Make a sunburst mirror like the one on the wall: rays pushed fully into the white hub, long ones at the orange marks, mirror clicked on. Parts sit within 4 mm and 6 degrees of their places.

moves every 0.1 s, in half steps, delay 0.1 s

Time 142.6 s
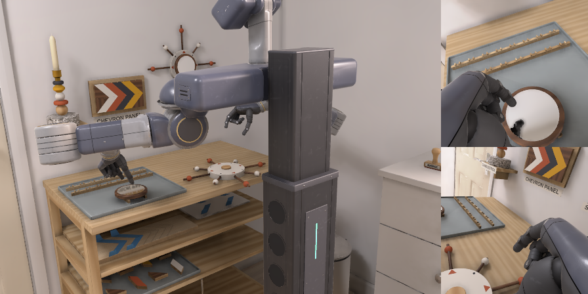C517 R511610677458582463410466526040t515508625i515583626m506543575r490540566l479539560e600593631 L416629591536591521562494422039t515491624i515418626m506456574r490460566l478461560e408568481

R409526419495522492500t500503500i500497500m499500500r499500500l500501500e502506496 L471510495509500496500t500497500m500500501r500500501
R407524420493522490500t499502500e492492510 L470510494509500496500r500500501
R408524422493522490500t499497500i499505500m500500501r500500501l500500501e479480523 L471510495509502496500
R408524422492522491500e467470534 L472508497508502495500i500499500
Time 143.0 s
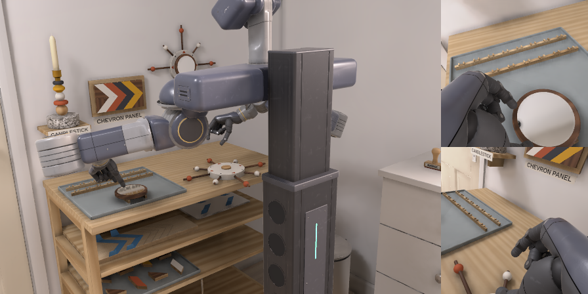C517 R490616660458584466413474543030t515515625i516577626m506543574r490540566l479539560e600595630 L409631590539588527561497421031t515485624i515422625m506456574r490460566l479461560e410574477

R408526422492522491500e449464543 L475508498507502496500
R408526422492522491500 L483506497505502497500
R410526420491522494500 L493502497
R410526420491524494500
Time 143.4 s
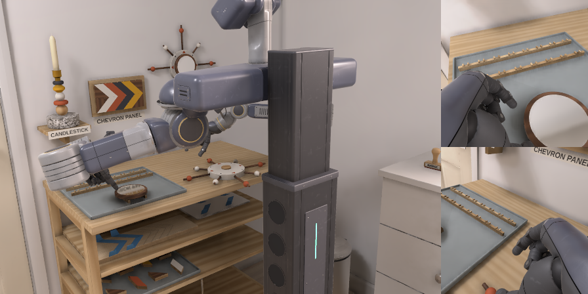C517 R469622643460585467419484557032t515514625i515579625m506544574r490540566l479539560e590588638 L403633590543585531560499420032t515486624i515421625m506456574r490460566l479461560e412580476

R409526423490524492500
R409524426490524492500e377544499
R411524427491524494500e376534490
R415524429492522495500e381528480
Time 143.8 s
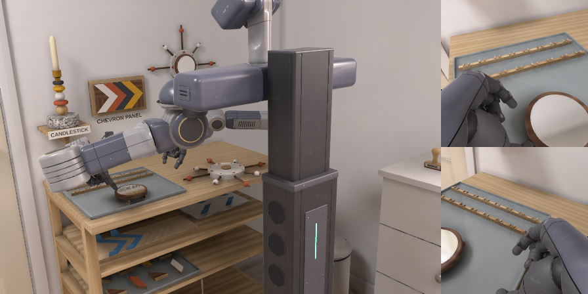C517 R448628625459585467429493570032t515514625i515579625m506544574r490540566l479539560e565596641 L403633590543585531560500420032t515486624i515421625m506456574r490460566l479461560e412580476

R431520438492518495500e401518476
R457512459493512497500e436508482
R480504480497508499500
hold
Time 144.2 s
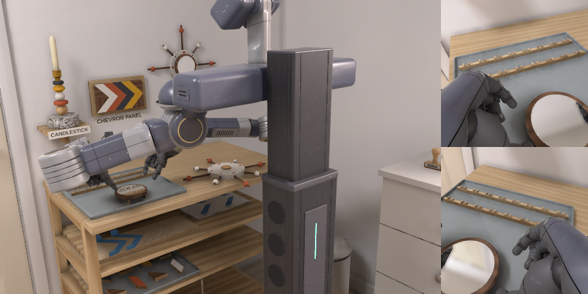C517 R433633612458585468439500579032t515514625i515579625m506544574r490540566l479539560e544600637 L403633590543585531560500420032t515486624i515421625m506456574r490460566l479461560e412580476

hold
hold
R502500499
L502500499
R502504499 L503504501
